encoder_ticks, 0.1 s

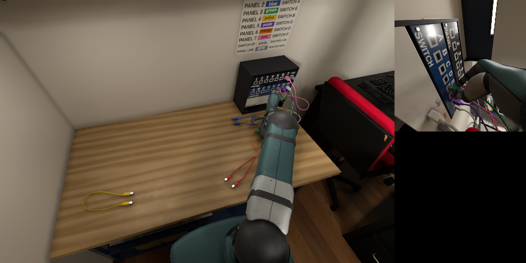R joints 37 77 69 -89 -5, 694 -457 955, 77 -64 -7, 10 2 99, 0, tips 15 36 124, 16 58 126, 7 45 63. Torso joints 613. Base. Head -15 49. Camera 15 153 1562, 64 -17 -75, -26 -97 0
2465,2929,2832,1031,1987,0,15,36,124,16,58,126,7,45,63,613,0,0,2048,1879,2602

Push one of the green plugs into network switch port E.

2461,2933,2826,1040,1986,0,17,49,120,18,44,121,7,45,64,613,0,0,2048,1880,2602
